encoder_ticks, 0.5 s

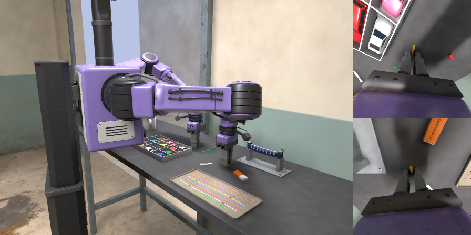R joints 92 36 71 100 -66 -86 -27, 485 -115 13, 0 0 -100, -90 -44 0, 18. L joints 109 29 51 105 -60 -68 36, 465 112 13, 0 0 -100, 77 64 0, 13. Torso joints 709. Base. Camera -86 -891 434, 40 88 -24, 91 -41 0
3093,2452,2861,3188,1292,1070,1745,18,3292,2375,2627,3240,1361,1275,2454,13,709,0,0,2048

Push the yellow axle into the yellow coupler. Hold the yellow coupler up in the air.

3093,2453,2861,3189,1291,1070,1746,0,3293,2377,2626,3242,1361,1275,2453,0,709,0,0,2048
